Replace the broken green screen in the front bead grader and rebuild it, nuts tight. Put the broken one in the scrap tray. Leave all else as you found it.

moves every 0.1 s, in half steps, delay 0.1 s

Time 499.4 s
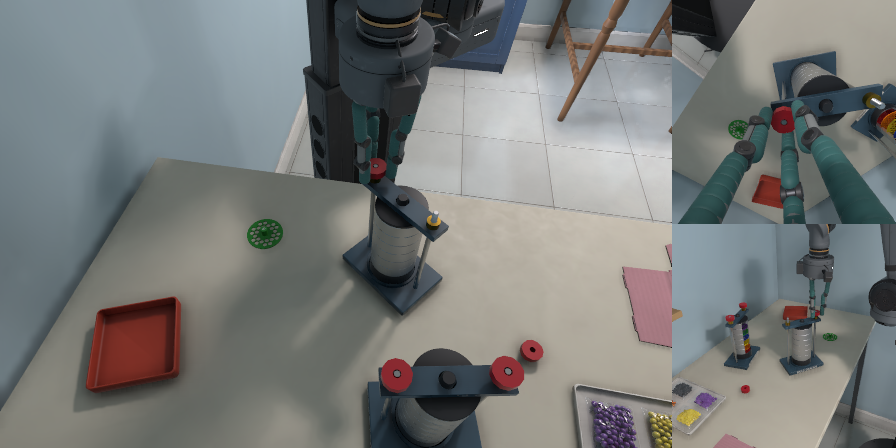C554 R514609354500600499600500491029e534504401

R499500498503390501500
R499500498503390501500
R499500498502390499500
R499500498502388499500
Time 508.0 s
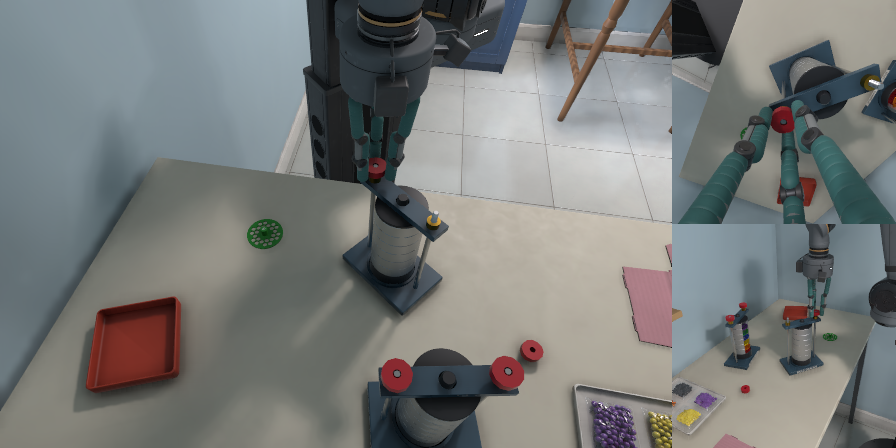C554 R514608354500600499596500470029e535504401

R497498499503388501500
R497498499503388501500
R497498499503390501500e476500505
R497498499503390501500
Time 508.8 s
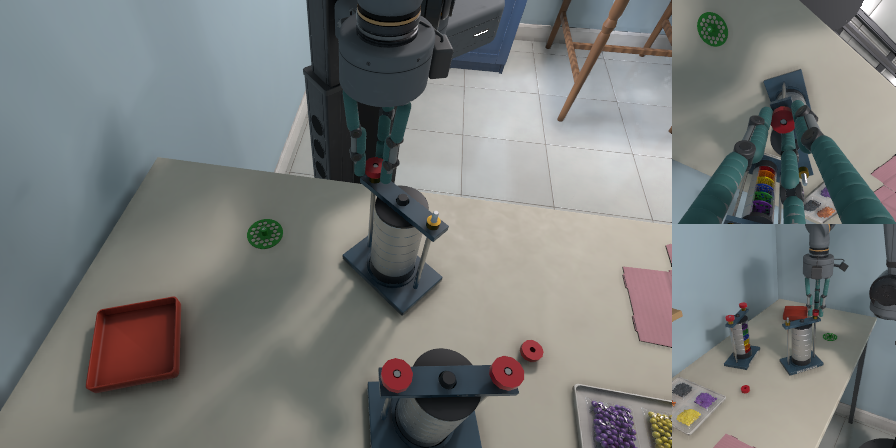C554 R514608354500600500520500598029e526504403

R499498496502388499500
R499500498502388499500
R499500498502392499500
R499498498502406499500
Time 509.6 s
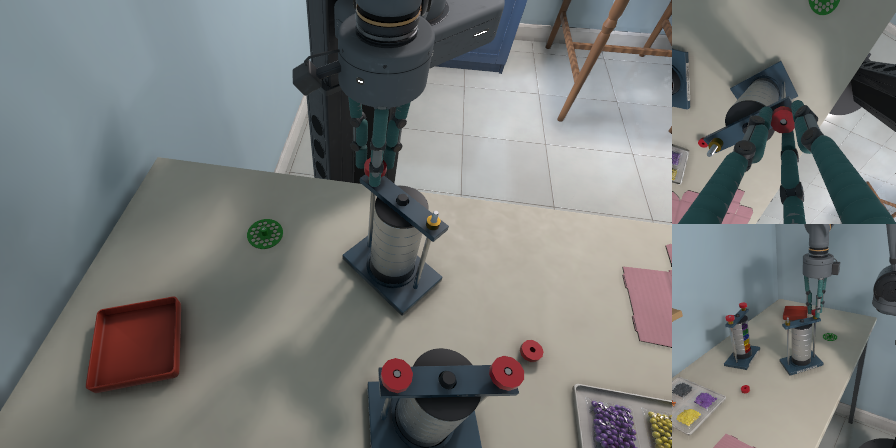C554 R514608354500600500416500554033e520504405

hold
hold
hold
hold
R501500502500532500500
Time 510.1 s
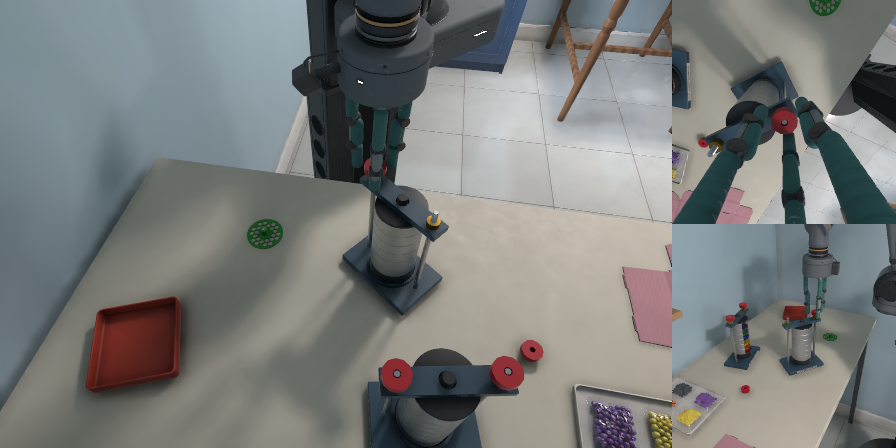C554 R514608354500600500416500555041e520504404

R500500500500566500500
R502500499500590500500
R502500499501604502500
R500500500501610502500
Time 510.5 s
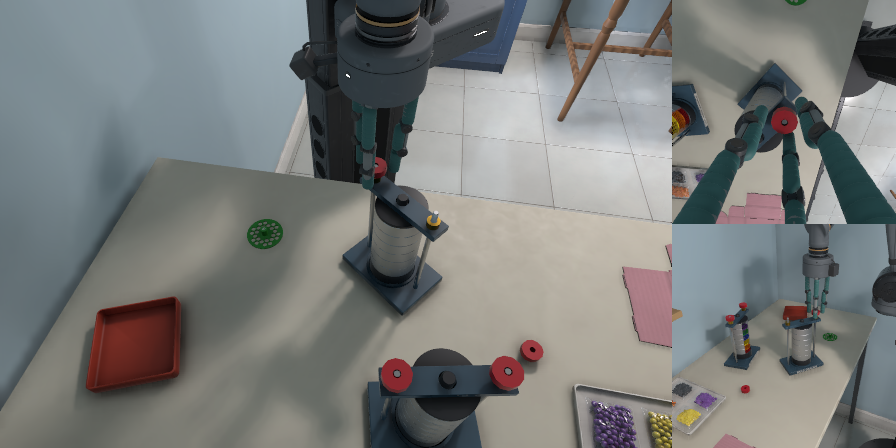C554 R514608354500600500464500593041e523504404

R500500500500610500500
R500500500498610501500
R498500501499610503500
R500500500501610502500
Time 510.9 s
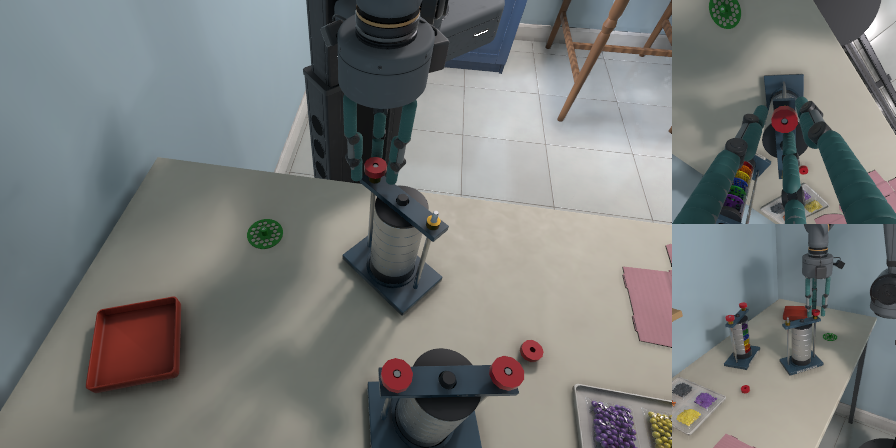C554 R514608354500600500536500593041e527504403

R500500500500612500500
R500500500498612501500
R500498500498610501500
R500498500501610502500
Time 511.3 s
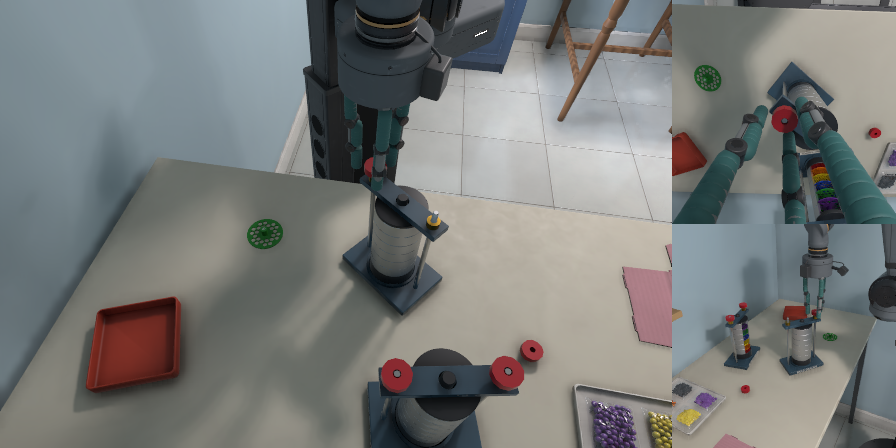C554 R514608354500600500596500526041e531504402

R500500500501610502500
R500502500499610503500
R500500500498610501500
R500498500498610501500
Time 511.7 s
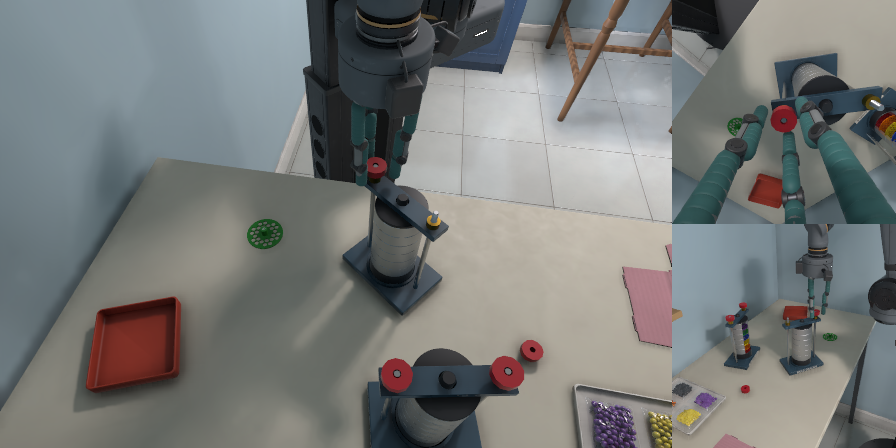C554 R514608354500600501590501455041e534504401

R500500500500610500500
R500500500501610502500
R500500500501610502500
R500500500499610503500
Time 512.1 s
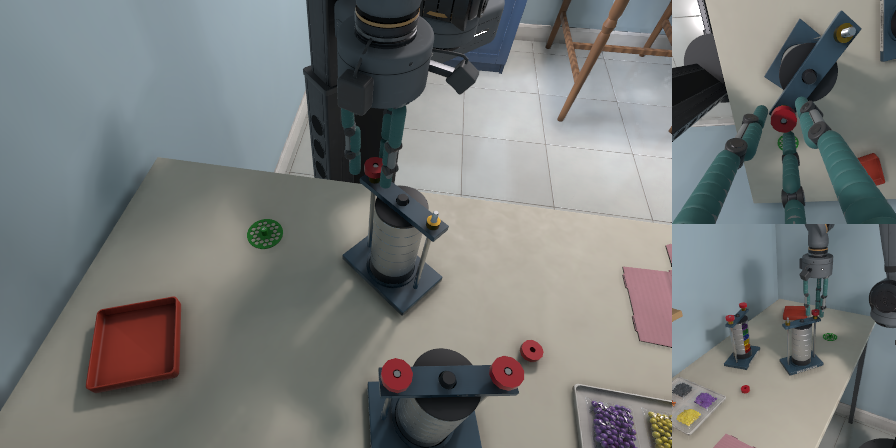C554 R514608354500600501527501404041e537505399

R500500500499610503500
R500500500498610501500
R500500500498610501500
R500500500501610502500
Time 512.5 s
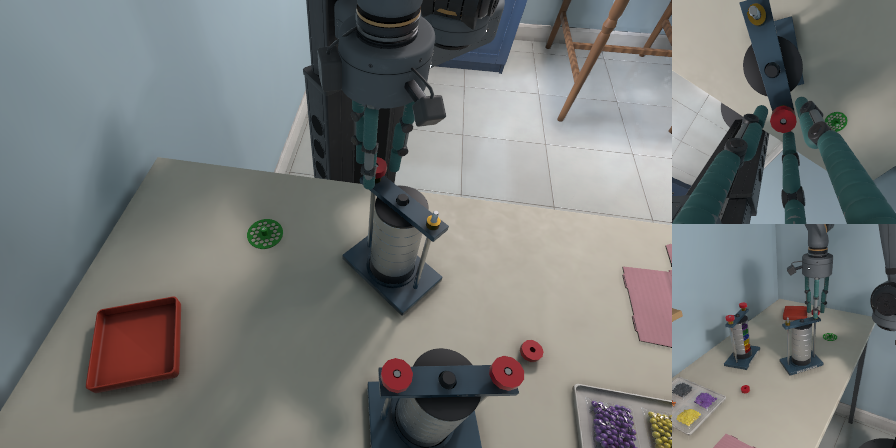C554 R514608354500600500438500422041e539505399

R500500500501610502500
R502500499499610503500
R502500499498610501500
R501500502500610500500
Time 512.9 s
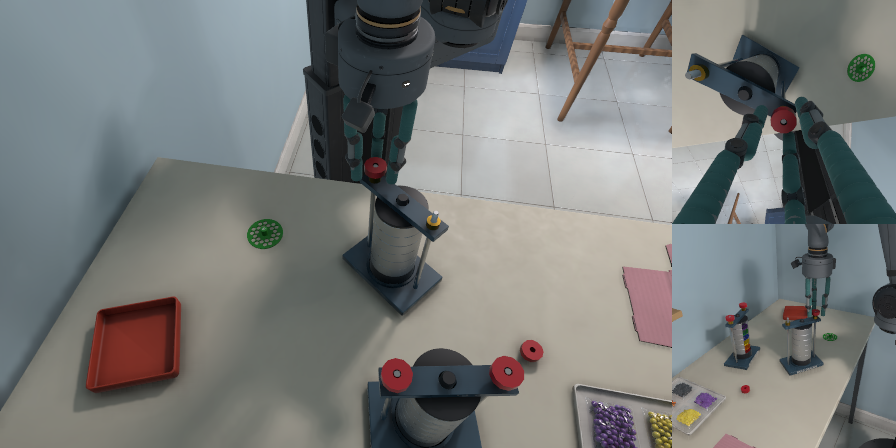C554 R514608354500600500400500493041e541506399

R500500500500608500500
R499500498501596502500
R500500500501578502500
R500500500500546500500
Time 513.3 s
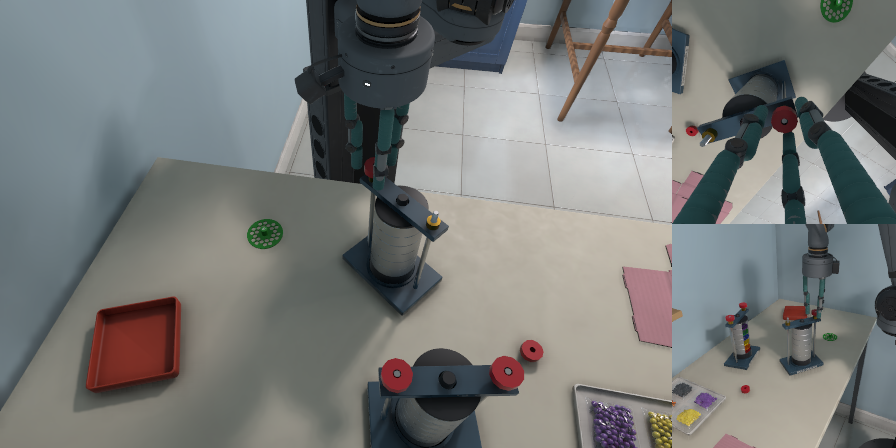C554 R514608354500600501420499560041e542507398

hold
hold
R500500500500498500479
hold
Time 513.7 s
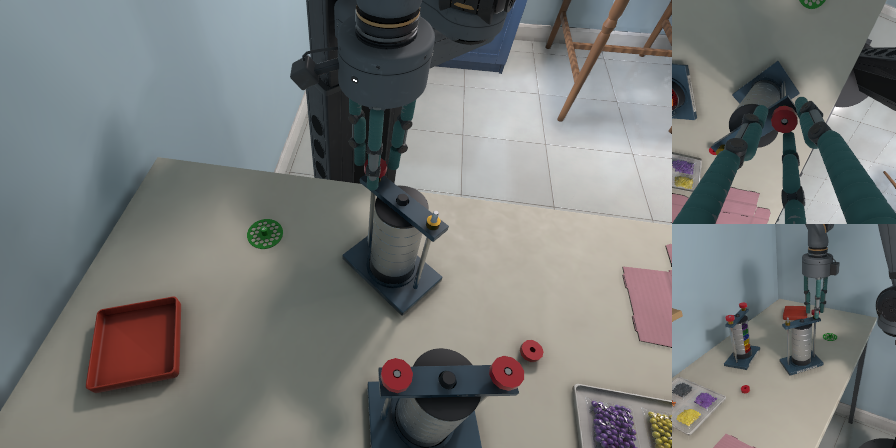C554 R514608354500600501424500565041e541507398

hold
hold
hold
hold
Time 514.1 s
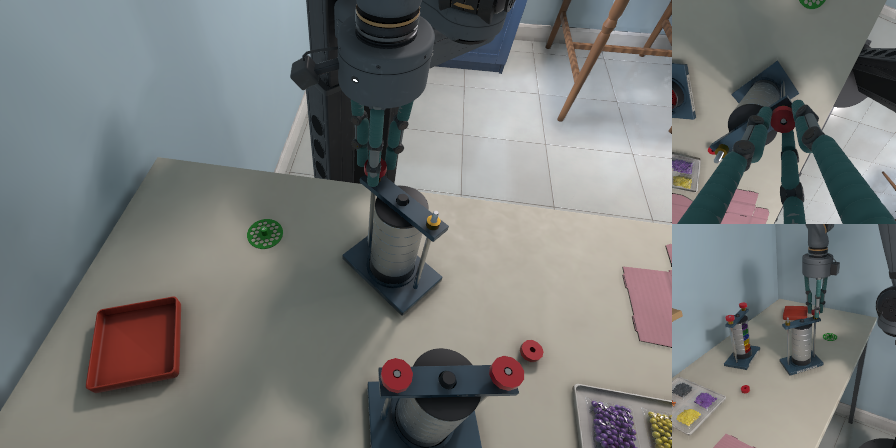C554 R514608354500600501424500565030e541507398

hold
hold
R499500498498496501500
R499500498500470500500
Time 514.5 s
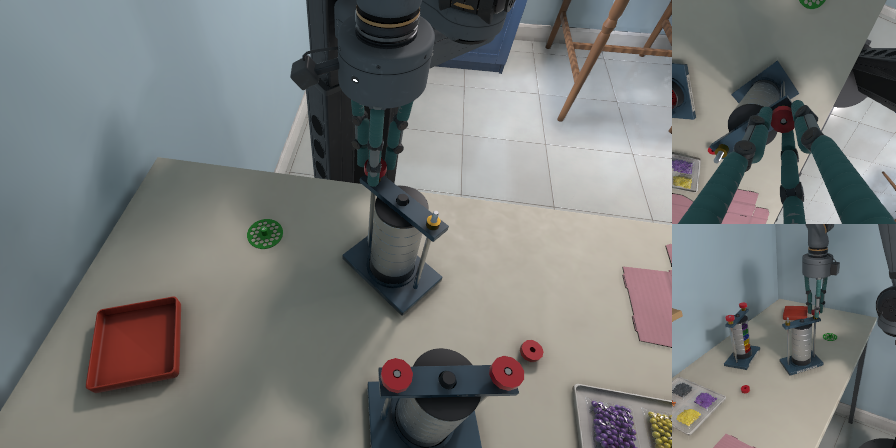C554 R514608354500600501423500564029e542507398

R499500498500438500500
R499500498500410500500
R499500498500396500500
R499500498500390500500
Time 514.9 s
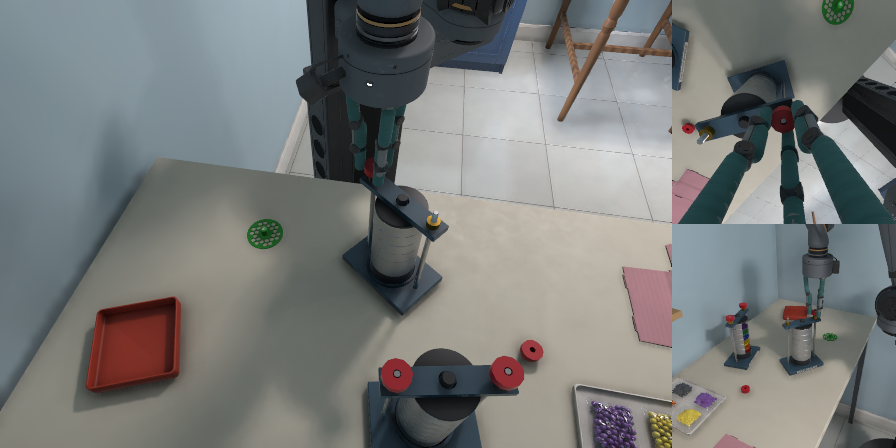C554 R514608354500600500400500509029e541506398

R499500498500390500500
R499500498501390497500
R499500498502388499500
R500500500502388499500
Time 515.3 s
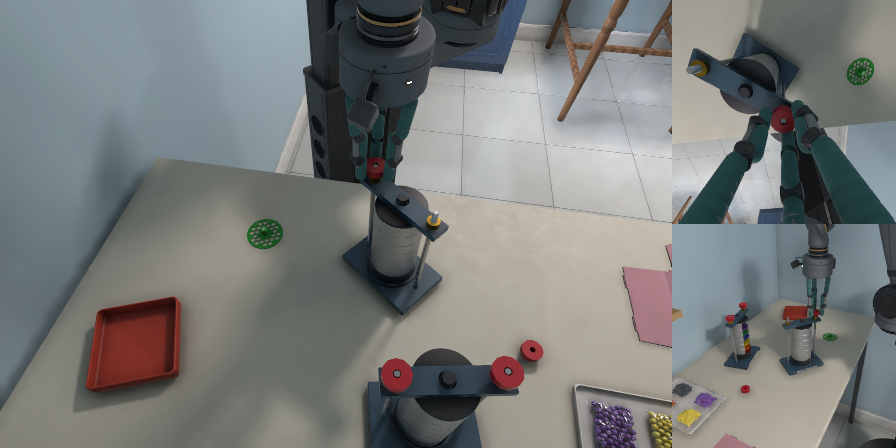C554 R514608354499600500426500432029e540506399

R500500500502390499500
R500500500502390499500
R500500500502388499500
R500500500504388499500
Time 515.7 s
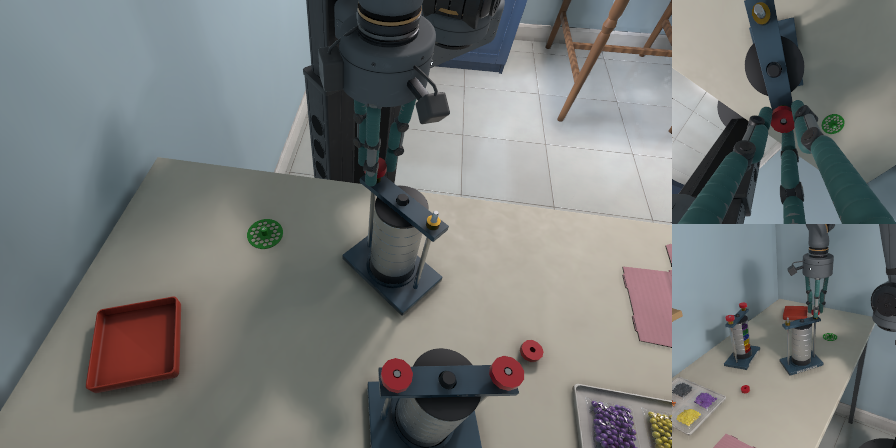C554 R514608354499600499490499400029e538505400

R500500500504390499500
R500500500502388499500
R500500500502390499500
R500500500502390499500
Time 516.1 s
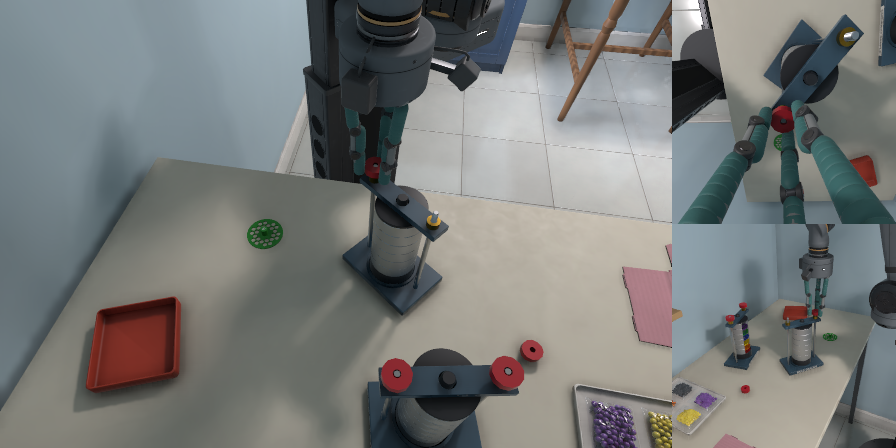C554 R514608354500600499574500433029e536504401

R500500500502388499500
R498500501503388501500
R498500501503390501500
R498500501503390501500
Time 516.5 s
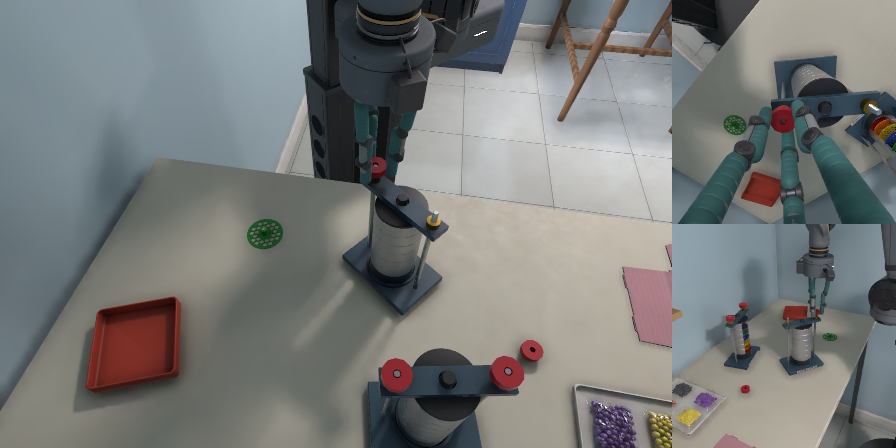C554 R514608354500600499600500500029e533504402

R498500501503390501500
R497498499503390501500
R497498499503388501500
R497498499503388501500
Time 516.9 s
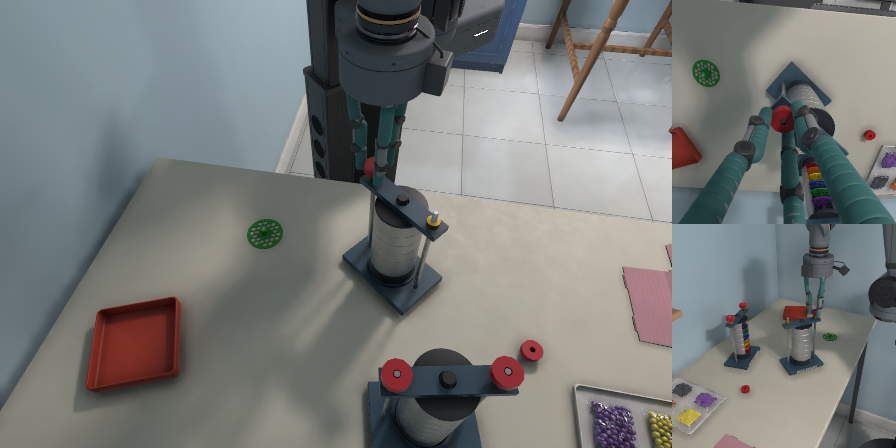C554 R514608354500600499567500574029e529504403

R497498499503390501500
R497498499503390501500
R497498499503390501500
R497498499501388502500
